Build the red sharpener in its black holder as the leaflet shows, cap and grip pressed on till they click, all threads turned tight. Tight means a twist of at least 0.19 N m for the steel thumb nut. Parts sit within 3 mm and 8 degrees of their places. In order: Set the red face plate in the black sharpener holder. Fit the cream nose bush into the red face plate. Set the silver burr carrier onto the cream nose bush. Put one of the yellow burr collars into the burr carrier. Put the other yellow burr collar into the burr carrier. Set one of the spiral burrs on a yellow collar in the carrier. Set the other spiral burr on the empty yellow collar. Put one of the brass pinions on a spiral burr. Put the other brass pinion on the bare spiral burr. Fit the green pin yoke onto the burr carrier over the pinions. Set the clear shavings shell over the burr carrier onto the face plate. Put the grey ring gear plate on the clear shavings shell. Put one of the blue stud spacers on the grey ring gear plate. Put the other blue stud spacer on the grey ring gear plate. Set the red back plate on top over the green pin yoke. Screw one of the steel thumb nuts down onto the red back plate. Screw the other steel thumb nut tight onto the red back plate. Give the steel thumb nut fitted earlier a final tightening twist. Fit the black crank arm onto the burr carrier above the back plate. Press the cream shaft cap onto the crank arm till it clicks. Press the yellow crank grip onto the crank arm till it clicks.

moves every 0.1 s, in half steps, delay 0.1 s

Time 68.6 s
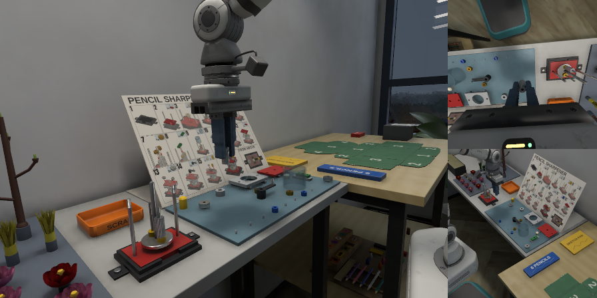C511 R497528370500600501429500429014e572425336

R412486438
R416488441
R422492447
R438502456
R454516467
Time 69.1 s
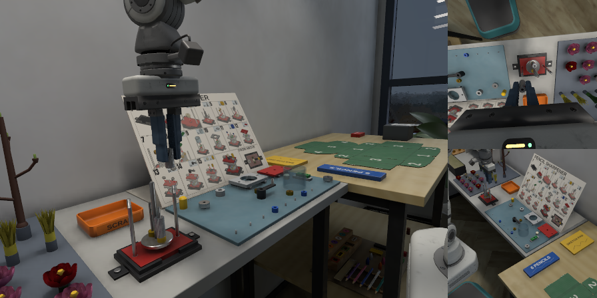C511 R474525354500600501429500429014e558429335

R469532478
R479542487
R490542493
R497536497
R500520500
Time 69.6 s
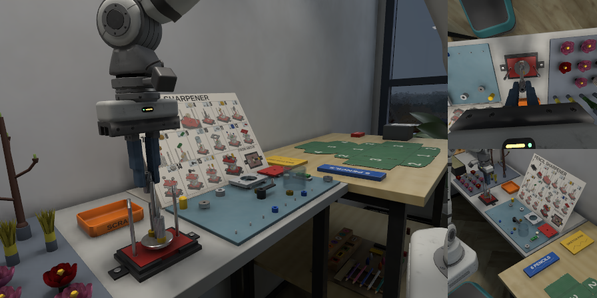C511 R468534350499600500429500429014e549432334

R502506501
R502500501
hold
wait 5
R500506500
R500510500
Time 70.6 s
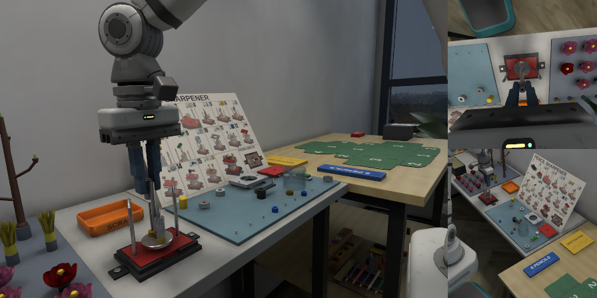C511 R468536350499600500429500429014e548433335

R500514500
R500516500
R500526500
R500536500
R500542500
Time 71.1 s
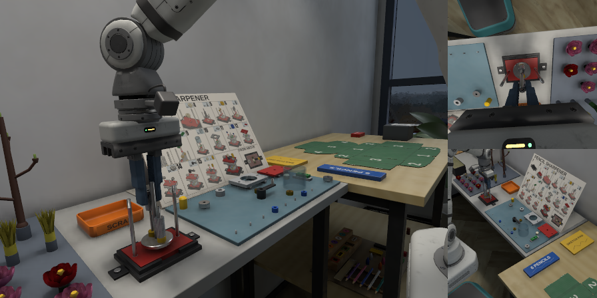C511 R468541350499600500429500429014e546434335

R500540500
R500530500
R500520500
hold
hold
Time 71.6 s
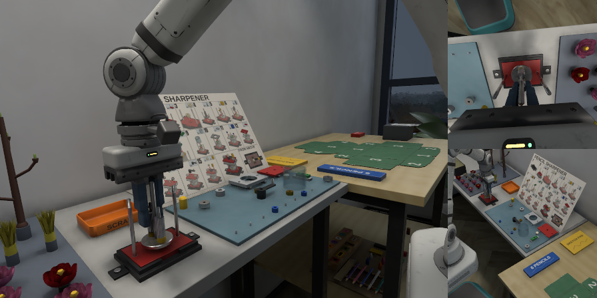C511 R468550350499600500429500429014e541436336

hold
R500500500500500500510
R500500500500500500509
hold
hold
hold
